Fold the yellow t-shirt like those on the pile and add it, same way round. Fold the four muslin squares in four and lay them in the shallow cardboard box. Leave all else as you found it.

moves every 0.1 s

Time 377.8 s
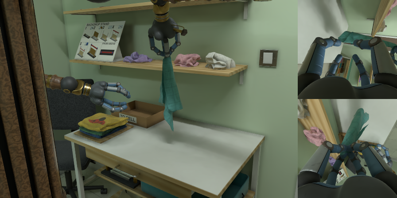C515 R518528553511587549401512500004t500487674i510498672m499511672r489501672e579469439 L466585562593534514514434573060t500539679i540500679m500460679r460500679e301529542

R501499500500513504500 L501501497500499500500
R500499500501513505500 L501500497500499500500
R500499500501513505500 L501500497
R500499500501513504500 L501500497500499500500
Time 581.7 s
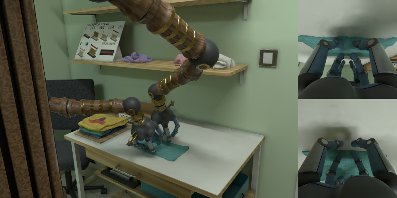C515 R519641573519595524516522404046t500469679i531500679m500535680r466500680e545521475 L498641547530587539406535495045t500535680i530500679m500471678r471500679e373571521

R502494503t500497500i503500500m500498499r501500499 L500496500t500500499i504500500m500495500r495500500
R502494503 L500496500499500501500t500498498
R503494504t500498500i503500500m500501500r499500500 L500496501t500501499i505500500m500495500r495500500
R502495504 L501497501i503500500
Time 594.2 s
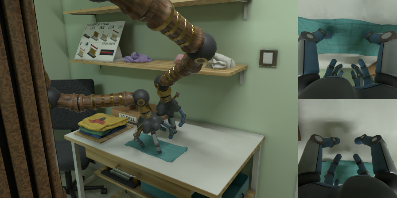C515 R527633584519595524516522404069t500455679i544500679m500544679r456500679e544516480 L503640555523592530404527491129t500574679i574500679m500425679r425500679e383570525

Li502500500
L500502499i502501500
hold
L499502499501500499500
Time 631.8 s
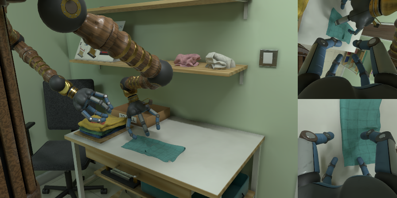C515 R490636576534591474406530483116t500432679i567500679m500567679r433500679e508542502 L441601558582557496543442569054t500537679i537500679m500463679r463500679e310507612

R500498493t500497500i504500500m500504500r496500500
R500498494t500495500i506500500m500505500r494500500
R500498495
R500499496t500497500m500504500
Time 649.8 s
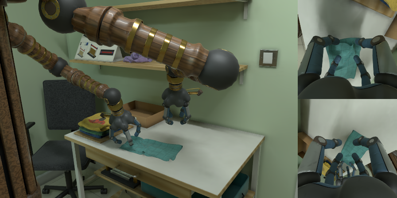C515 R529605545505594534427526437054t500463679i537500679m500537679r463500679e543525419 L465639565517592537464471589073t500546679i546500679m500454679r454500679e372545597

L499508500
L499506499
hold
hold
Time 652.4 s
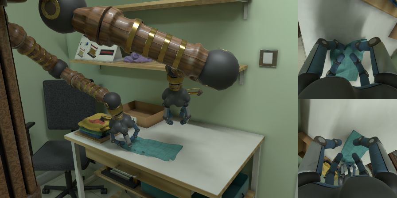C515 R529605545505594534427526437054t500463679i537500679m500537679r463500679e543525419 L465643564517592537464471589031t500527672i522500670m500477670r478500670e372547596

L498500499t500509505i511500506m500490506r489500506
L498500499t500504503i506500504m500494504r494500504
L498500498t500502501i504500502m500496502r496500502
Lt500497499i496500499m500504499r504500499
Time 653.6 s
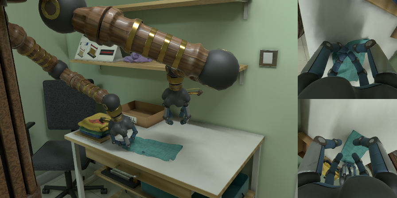C515 R529605545505594534427526437054t500463679i537500679m500537679r463500679e543525419 L464644562517591537464471589024t500524676i519500674m500481674r481500673e372548595

L498501499t500507507i512499510m500489509
L498501498t500497501i500500503m500499503r500500503
L498502498i501500501m500497502r501500500
L498503498t500493497i494499497m501505498r509500496
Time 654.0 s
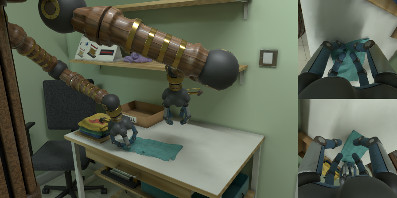C515 R529605545505594534427526437054t500463679i537500679m500537679r463500679e543525419 L464644561517591537464471589026t500525679i521501677m499479677r476500679e372548595

Lt500498500i500499501m501499502r503500500
L498502498t500499499i500499500m501499501r502500499
L497502498t500492496i490499495m501508495r511500494
Lt500483490i478499487m501521487r524500485
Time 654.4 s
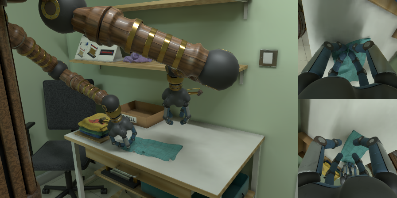C515 R529605545505594534427526437054t500463679i537500679m500537679r463500679e543525419 L463645560517591537464471589011t500517675i514501674m499486673r486500674e372549594

L498502499t500480488i473499482m501526483r528500481
L498500498t500487492i480499486m501520487r520499486
Li480498487
hold
L499500500
Lr520498487
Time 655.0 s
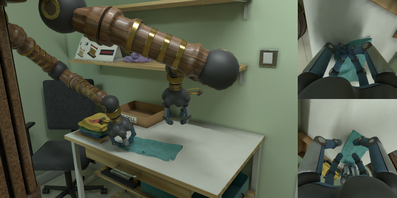C515 R529605545505594534427526437054t500463679i537500679m500537679r463500679e543525419 L463646560517591537464471589001t500511672i511501673m498490672r490502672e372549594

hold
hold
L499497500m502519487
L500493500
L500490500t500489493
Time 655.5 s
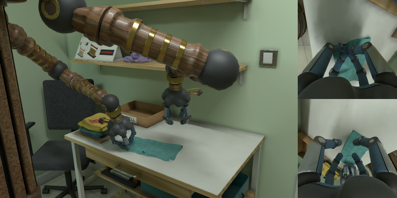C515 R529605545505594534427526437054t500463679i537500679m500537679r463500679e543525419 L464644560517591537464471589001t500511672i510502673m498490672r490502672e372549594

L500488499i480498486
L500487499
L500487500
L501488501
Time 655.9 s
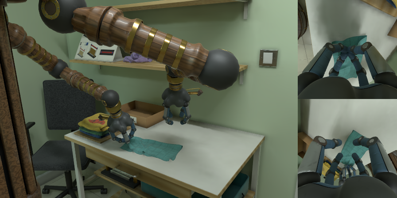C515 R529605545505594534427526437054t500463679i537500679m500537679r463500679e543525419 L464639560517591537464471589001t500511673i510502673m498490672r490502673e372547596

L501488500
L500489499
L499490499
L499492500
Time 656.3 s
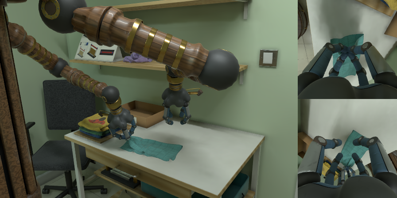C515 R529605545505594534427526437054t500463679i537500679m500537679r463500679e543525419 L464634560517591537464471589001t500511673i510502673m498490672r490502673e373546597

L500494500
hold
hold
hold
L498502499
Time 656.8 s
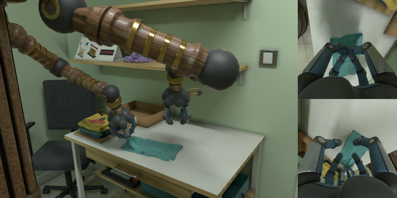C515 R529605545505594534427526437054t500463679i537500679m500537679r463500679e543525419 L465633560517591537464471589001t500511673i510502673m498490672r490502673e373545597

L498504497500501500500
L499506495499502500500
L499508494499502500500
L499510494499502500500
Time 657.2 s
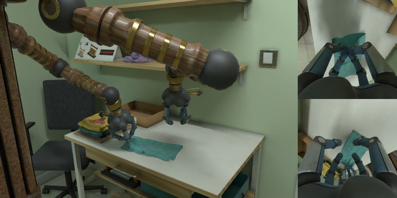C515 R529605545505594534427526437054t500463679i537500679m500537679r463500679e543525419 L465636558518592535466472590001t500511673i510502673m498490672r490502673e373546596

L499510494499502500500
L498508495
L498507496499501500500
L499505497
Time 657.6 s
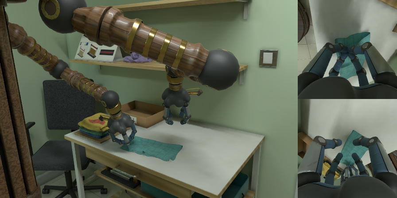C515 R529605545505594534427526437054t500463679i537500679m500537679r463500679e543525419 L465640556518592534468473591001t500511673i510502673m498490672r490502673e373548595

L499503498499501500500
hold
hold
hold
Lt500491494i482498488m502516489r518498488
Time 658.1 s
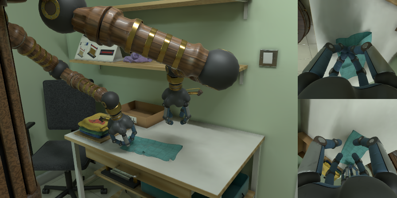C515 R529605545505594534427526437054t500463679i537500679m500537679r463500679e543525419 L465641555518593533469474591001t500511673i510502673m498490672r490502673e373548594

L500499501t500499500i494498497m502504498r505498497
L501499502t500510505i509498504m502490505r490498504
L501498503t500513506i514498506m502485507r485498506
L501498503t500514504i518499505m501481506r484499505
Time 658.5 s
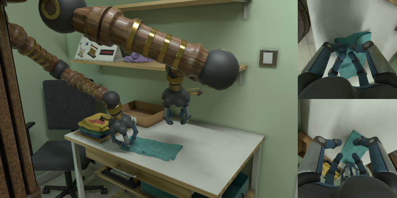C515 R529605545505594534427526437054t500463679i537500679m500537679r463500679e543525419 L466641556518593533469474591023t500522678i520500677m500480677r480500677e374548595

L501499502t500506502i509500503m500490503r492500503
L501499502t500506501i507500501m500493501r493500501
L501499502t500503500i502500500m500498500r496500500
L500499502t500506500i505500500m500495500r494500500
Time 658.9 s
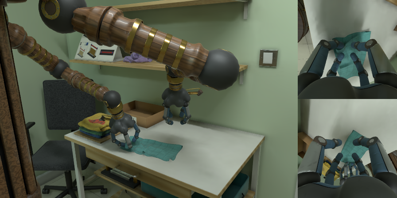C515 R529605545505594534427526437054t500463679i537500679m500537679r463500679e543525419 L467641557518593533469474591039t500529679i529500679m500471679r471500678e374548595

L500499502t500502500i502500500m500498500r498500500
Lt500505500i506500500m500495500r495500500
L500499501500500501500t500502500i503500500m500497500r497500500
L500499501t500505500i506500500m500494500r494500500
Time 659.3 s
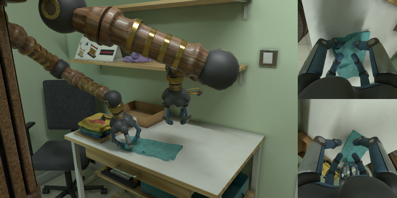C515 R529605545505594534427526437054t500463679i537500679m500537679r463500679e543525419 L467641558517593533469473591048t500534679i534500679m500466679r467500678e374547595

L500499501t500502500i502500500m500497500r497500500
L500499500t500505500i505500500m500495500r494500500
L500499500t500503500i503500500m500498500r497500500
Lt500506500i506500500m500495500r494500500
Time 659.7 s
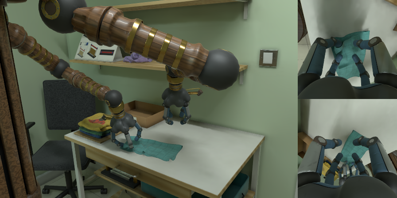C515 R529605545505594534427526437054t500463679i537500679m500537679r463500679e543525419 L467641558517593533469473591057t500539679i538500679m500462679r461500678e375547595

L499499501m500496500
hold
L499499500t500502500i503500500m500497500r498500500
hold
L499500499
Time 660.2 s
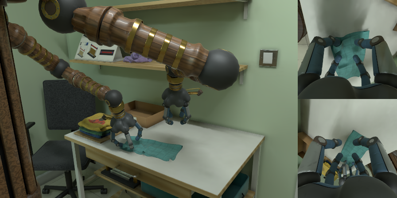C515 R529605545505594534427526437054t500463679i537500679m500537679r463500679e543525419 L468641558517593533469473591067t500543679i544500679m500457679r457500678e375547595

L499502500
L498503500
hold
L499500500
hold
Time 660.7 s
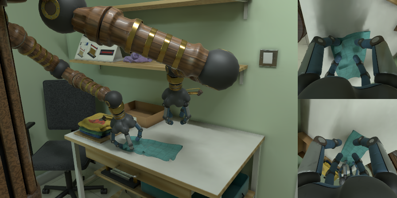C515 R529605545505594534427526437054t500463679i537500679m500537679r463500679e543525419 L468642558517593533469474591067t500544679i544500679m500456679r457500678e375547595

hold
hold
L499502500
L499505500
L498506500
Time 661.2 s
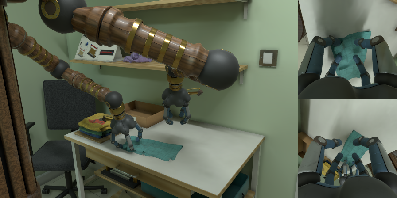C515 R529605545505594534427526437054t500463679i537500679m500537679r463500679e543525419 L468643558517593533469474591066t500544679i543501678m499458678r457500678e375548594

L498507500
Lm502497501
L499506501
Li504498502m503494502
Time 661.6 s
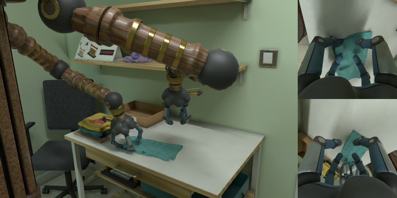C515 R529605544505594534427526437054t500463679i537500679m500537679r463500679e543525419 L467643558517593532469474592064t500544679i540502677m498460677r457500678e375548594

L499506501i505497503m504493503
L499507501i506497503
Li506496503m504492504
Li507496503m505491504
Li508495504m505490504
Li509495504m505489504
Lm506488505
Lt500498500i504497503m504494503r501500500
L498508500t500497499i499498500m502500501r504500499
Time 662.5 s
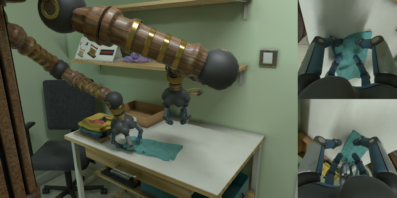C515 R529605544505594534427526437054t500463679i537500679m500537679r463500679e543525419 L468643558517593532469474592064t500543679i541501678m499460677r457500678e375548594

L498509499t500493497i492498498m501507498r510500497
Lt500488496i485498495m502514496r517500494
L498506499t500488495i486498495m502513495r517500493
L497504499t500485494i482499492m502518492r521500490
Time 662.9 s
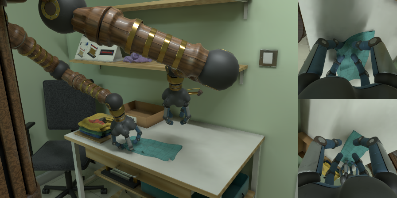C515 R529605545505594534427526437054t500463679i537500679m500537679r463500679e543525419 L467645558517593532469474592037t500531675i526501673m499474672r472500673e375549594

L497502498t500491497i489499496m501511496r512500495
Lt500508506i514500508m500486508r487500508
L498500498t500509506i511500508m500489508r488500509
L498501498t500499501i498500501m500501502r501500502
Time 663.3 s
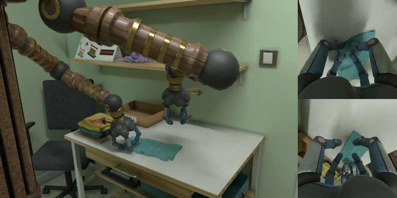C515 R529605545505594534427526437054t500463679i537500679m500537679r463500679e543525419 L467645557518593533469473591034t500531677i523501673m499477673r472500676e375549593

L497503498t500492496i492499497m501507498r512500495
L498504498t500503502i509499505m501490506r496500503
L498502499t500504503i507499505m501492505r495500503
L498502498t500496499i498499500m501501500r504500498
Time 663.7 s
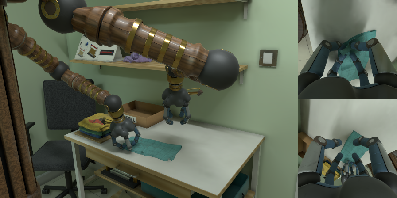C515 R529605545505594534427526437054t500463679i537500679m500537679r463500679e543525419 L467646557518593533469473591029t500530677i520501673m499481673r474500677e374550593

L497504498t500485493i486499493m501513494r520500489
L498504498t500481490i480499489m502519489r526500485
L498502499t500505505i510499508m502490508r492500507
Lt500511506i514498508m502486508r485500509
